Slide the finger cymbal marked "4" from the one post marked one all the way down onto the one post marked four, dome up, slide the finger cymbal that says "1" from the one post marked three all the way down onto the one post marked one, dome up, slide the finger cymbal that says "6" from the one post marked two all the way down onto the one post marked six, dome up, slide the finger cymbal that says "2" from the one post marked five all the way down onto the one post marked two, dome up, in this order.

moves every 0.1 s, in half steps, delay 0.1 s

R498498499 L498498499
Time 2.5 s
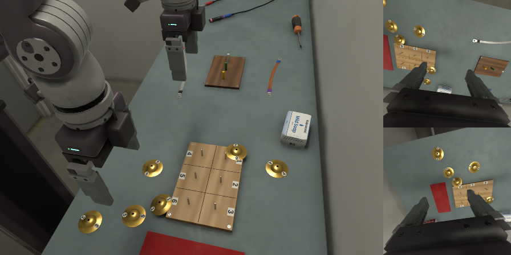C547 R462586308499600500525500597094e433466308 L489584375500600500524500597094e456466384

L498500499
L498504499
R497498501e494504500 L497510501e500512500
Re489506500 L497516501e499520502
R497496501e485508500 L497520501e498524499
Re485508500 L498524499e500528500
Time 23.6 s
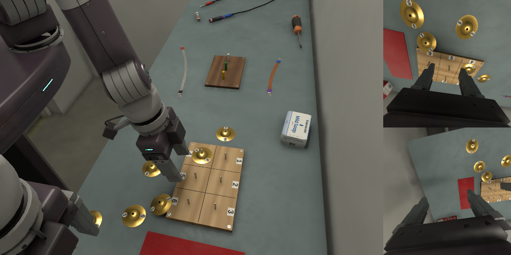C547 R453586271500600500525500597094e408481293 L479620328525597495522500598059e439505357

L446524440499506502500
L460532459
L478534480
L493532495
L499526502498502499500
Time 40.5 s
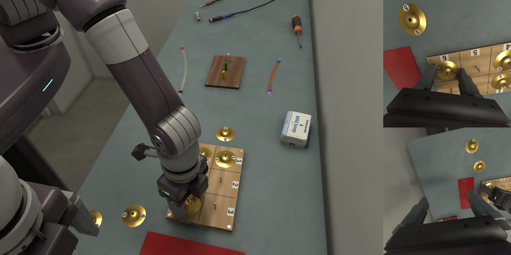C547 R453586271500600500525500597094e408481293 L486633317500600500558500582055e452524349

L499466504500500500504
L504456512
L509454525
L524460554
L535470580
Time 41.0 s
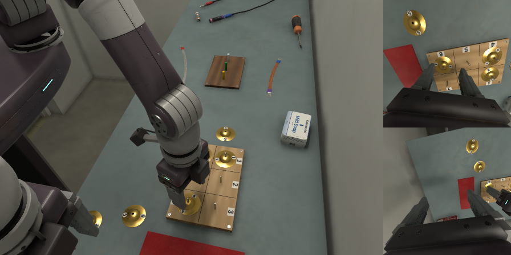C547 R453586271500600500525500597094e408481293 L489623322500600499558500582059e452516354

L545480599
L547486604
L548492607
L547498609
L548506607
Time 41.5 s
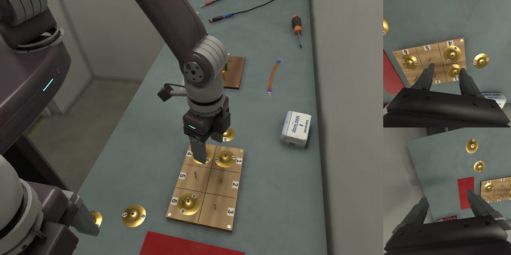C547 R453586271500600500525500597094e408481293 L501620349500600499558501582059e459511370

L546512602
L539522586
L529532567
L515540538
L506538513
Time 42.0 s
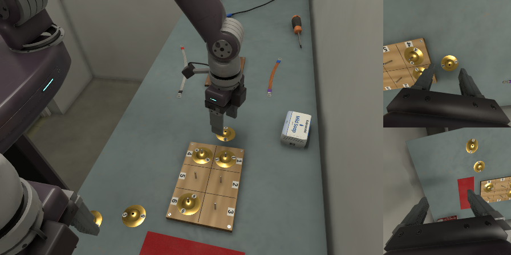C547 R453586271500600500525500597094e408481293 L510626368500600499558501582059e466517381

L499530502
L498520499
L498510499
hold
hold
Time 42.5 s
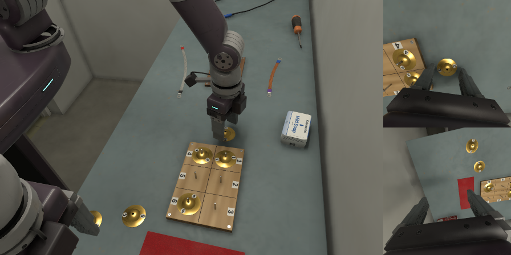C547 R453586271500600500525500597094e408481293 L510632369500600500558500582059e467521380

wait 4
L497506501
L497514501
L497516501
L499512502
L497508501
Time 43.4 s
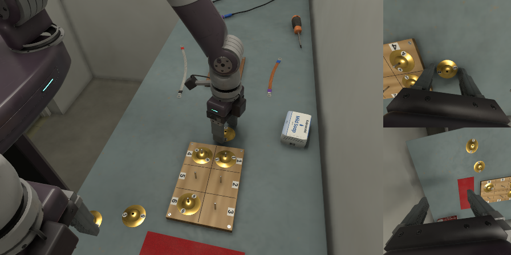C547 R453586271500600500525500597094e408481293 L510634369500600500558500582059e468523380

L497506501
hold
L497502501
L497502501500500500495
hold
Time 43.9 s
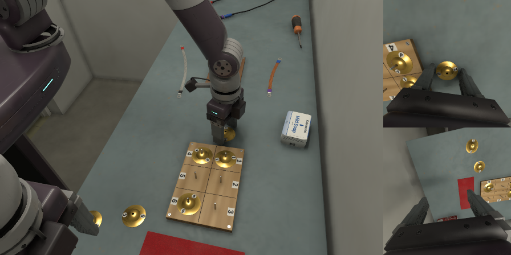C547 R453586271500600500525500597094e408481293 L510636369500600500558500582056e468524380

L497502501499500502495
hold
L497502501500500500496
hold
hold
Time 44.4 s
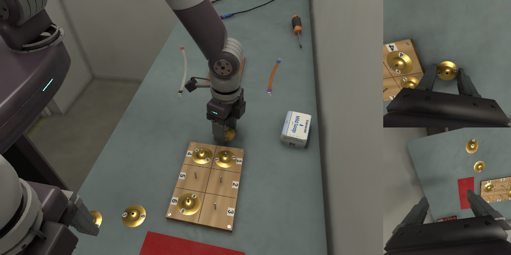C547 R453586271500600500525500597094e408481293 L510636369500600500558500582051e468524380

hold
L497502501499500502504
L497500501
hold
hold
L498484499
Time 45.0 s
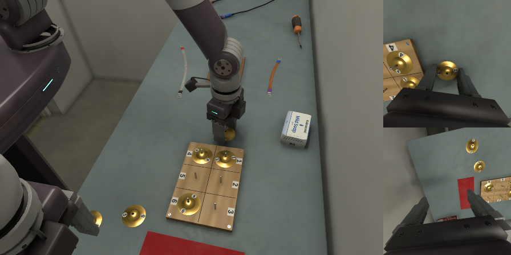C547 R453586271500600500525500597094e408481293 L510636369500600500558500582050e468524380

L498468499
L500454500
L498448499
L496450483500504500500
L492458460500510500500
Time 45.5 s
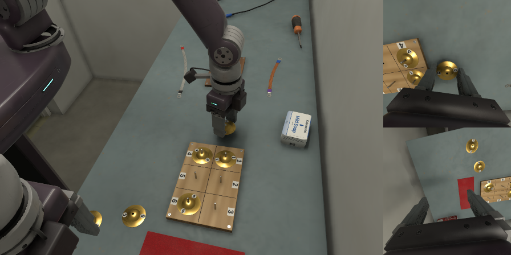C547 R453586271500600500525500597094e408481293 L510626368500600499558501582050e465516380

L487470428500514500500
L484480404500514500500
R498498499 L482490392500514500500
L482498392500516500500
L482508403498516499500
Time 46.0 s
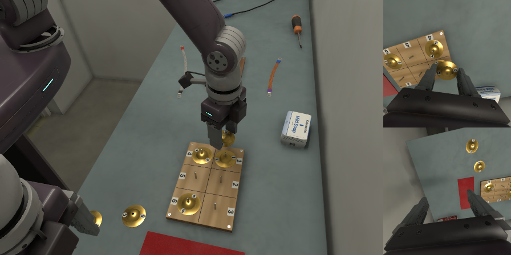C547 R453586271500600500525500597094e408481293 L507620346500600500567500574050e461517367

L486514421498514499500
L489520446498514499500
L494524467498514499500
L497522486
L499516497498504499500
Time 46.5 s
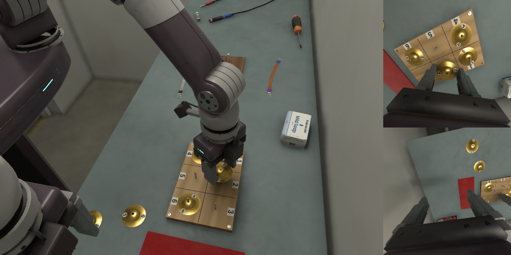C547 R453586271500600500525500597094e408481293 L504625330500600500576500565050e460524359

L499510502
hold
hold
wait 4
L497500501
L497502503
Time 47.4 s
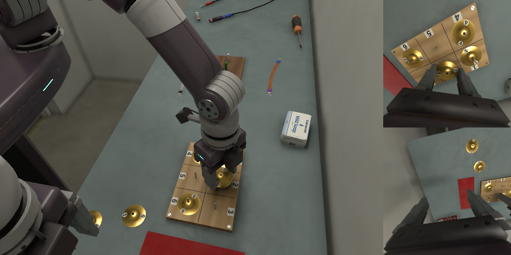C547 R453586271500600500525500597094e408481293 L504627330500600500577500564050e460525359

L497504503
L499504502
L499504502
L499504502
L497508501
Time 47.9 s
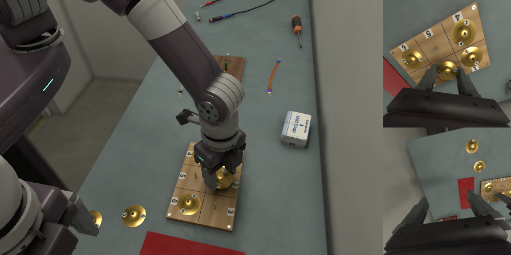C547 R453586271500600500525500597094e408481293 L504629330500600500577500564050e460526359

L497510501
L499510502
L499510502
L499508502
L497506501
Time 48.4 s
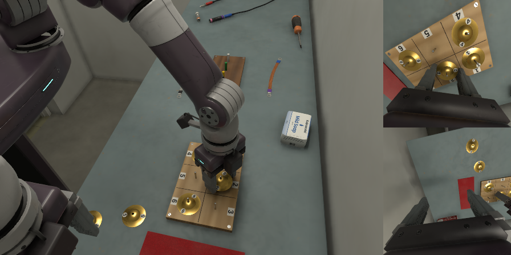C547 R453586271500600500525500597094e408481293 L504632330500600500577500564050e461528358

hold
hold
hold
L499498502500500500510
L499498502500500500505
hold
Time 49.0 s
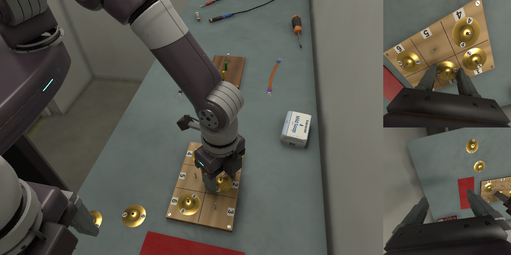C547 R453586271500600500525500597094e408481293 L504632330500600500577500564060e461529358

hold
hold
hold
L497484501
L497470501
L499460502
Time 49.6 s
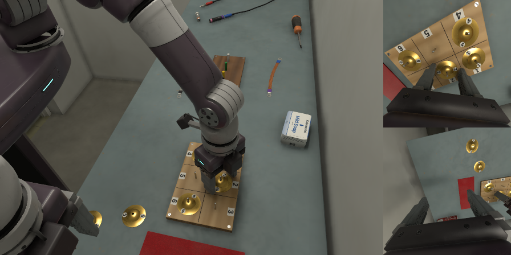C547 R453586271500600500525500597094e408481293 L504630330500600500577500564055e460527358

L499454504
L493442506
L488434508
L478432513
L471436519
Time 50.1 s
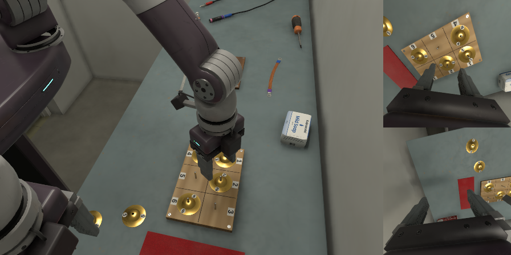C547 R453586271500600500525500597094e408481293 L502615331501600499577500564055e456514361

L470446521
L474460518
L480472513
L485480511
L491488507
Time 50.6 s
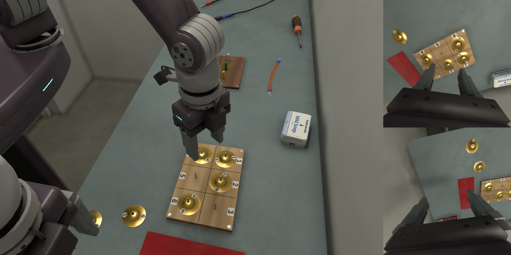C547 R453586271500600500525500597094e408481293 L496605335501600499577500564055e451504364

hold
hold
hold
hold
hold
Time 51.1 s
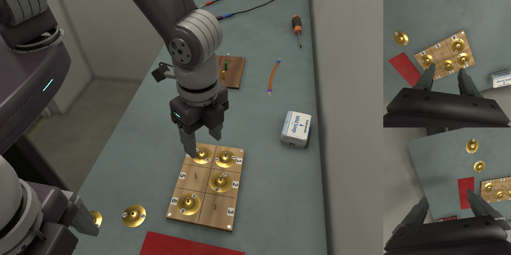C547 R453586271500600500525500597094e408481293 L496605335500600500577500564055e451504365

hold
hold
hold
hold
hold
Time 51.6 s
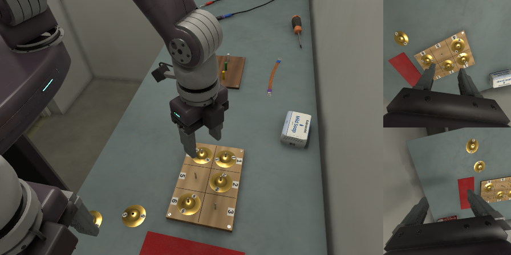C547 R453586271500600500525500597094e408481293 L496605335500600500577500564055e451504365

done
